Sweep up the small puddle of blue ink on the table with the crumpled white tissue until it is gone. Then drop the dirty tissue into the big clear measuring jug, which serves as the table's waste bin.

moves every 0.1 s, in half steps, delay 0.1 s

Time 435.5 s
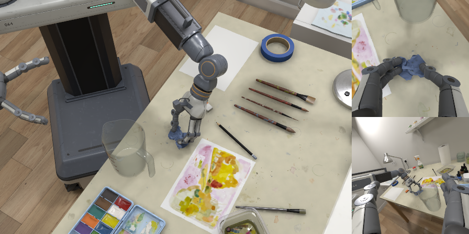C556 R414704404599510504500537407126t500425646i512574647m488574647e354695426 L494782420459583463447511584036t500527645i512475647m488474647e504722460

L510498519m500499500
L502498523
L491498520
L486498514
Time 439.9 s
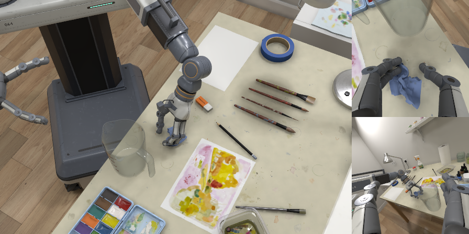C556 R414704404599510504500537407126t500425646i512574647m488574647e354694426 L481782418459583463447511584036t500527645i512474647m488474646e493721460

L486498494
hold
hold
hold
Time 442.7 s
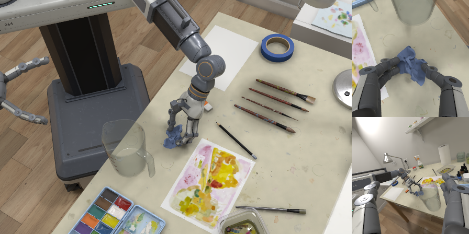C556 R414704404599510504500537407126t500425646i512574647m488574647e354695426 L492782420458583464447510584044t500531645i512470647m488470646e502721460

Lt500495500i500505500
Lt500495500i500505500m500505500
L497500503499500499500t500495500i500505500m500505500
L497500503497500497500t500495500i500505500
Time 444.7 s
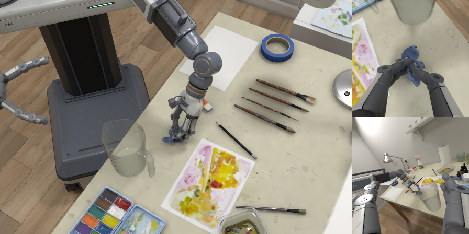C556 R414704404599510504500537407126t500425646i512574647m488574647e354694426 L492781420462583459447516583000t500504647i512496648m488488647e500721463

L496474510511494492500m500507499
L495462518520490486500i500504498m500507499
L492454524527488482500m500507499
L492450530530486479500m500508499
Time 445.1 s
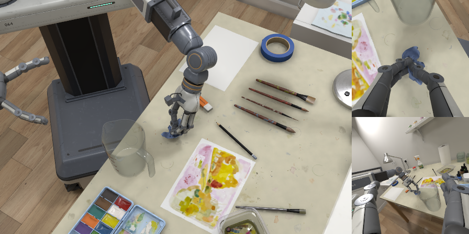C556 R414704404599510504500537407126t500425646i512574647m488574647e354695426 L491776422470589466444512582000t500505647i512497648m488492648e496715462

L491452534530486479500t500491496i500507497m500507497
L492456538530486479500t500479488i500516492m500516492
L492464538527486479500t500469479i500524486m500524485
L492470535524488482500t500467476i500525484m500527484
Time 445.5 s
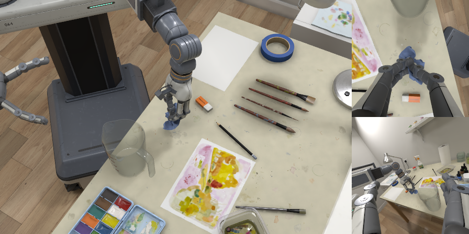C556 R414704404599510504500537407126t500425646i512574647m488574647e354695426 L490768430486598484437504578000t500504647i512499647m488493648e487703461

L492478530519492488500t500468477i500523485
L495484521514494492500t500469478i500522486
L498492513
L500496506503498497500
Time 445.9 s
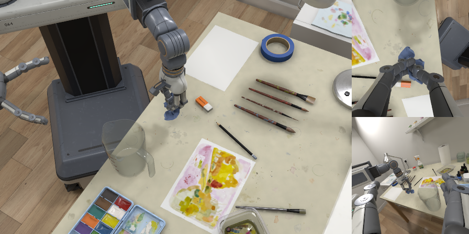C556 R414704404599510504500537407126t500425646i512574647m488574647e354695426 L489764435495600495433500574000t500503646i512502645m488493648e480699460

hold
hold
hold
L497480500496500504500
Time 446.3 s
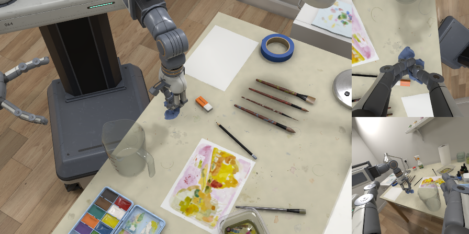C556 R414704404599510504500537407126t500425646i512574647m488574647e354694426 L489764435495600495432500574000t500503646i512503645m488493648e480698460

L496458499491498508500
L489428488486498514500i500520487
L479410476481496518500
L467400463478496521500
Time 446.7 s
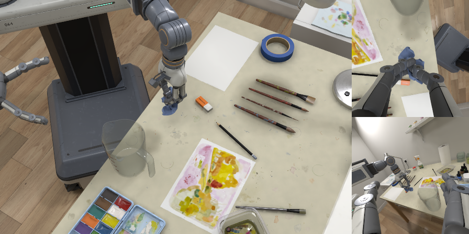C556 R414704404599510504500537407126t500425646i512574647m488574647e354695426 L487754433489599488431501573000t500503646i512503645m488493648e481693462

L458400454478496524500
L450408442478496524500
L446418435475494524500
L439438425475494524500
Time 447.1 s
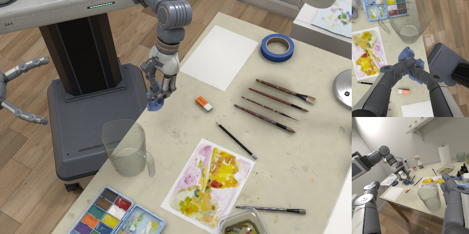C556 R414704404599510504500537407126t500425646i512574647m488574647e354695426 L479735423475593473429501570000t500503646i512503645m488493648e482680462

L435460418475496524500
L434498414475496524500
L438532421475494524500
L453560440478494521500
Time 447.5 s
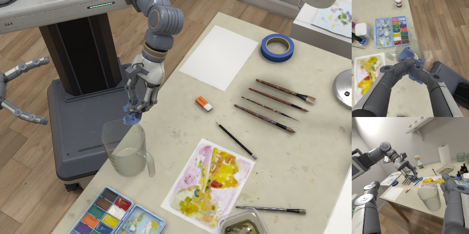C556 R414704404599510504500537407126t500425646i512574647m488574647e354694426 L465730406462582458426501568000t500502646i512503645m488493648e478679455

L468570461481496518500
L482560478486498514500
L490542490489498508500
L497520497
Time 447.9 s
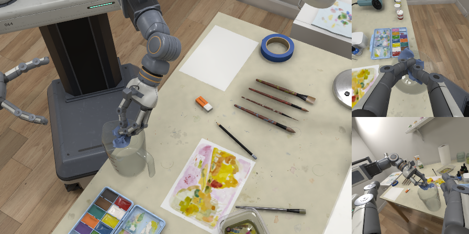C556 R414704404599510504500537407126t500425646i512574647m488574647e354694426 L459742398454572448425500566000t500502645i512503645m488492648e477693452

L499506501
hold
hold
Lt500475483i500515490m500523488
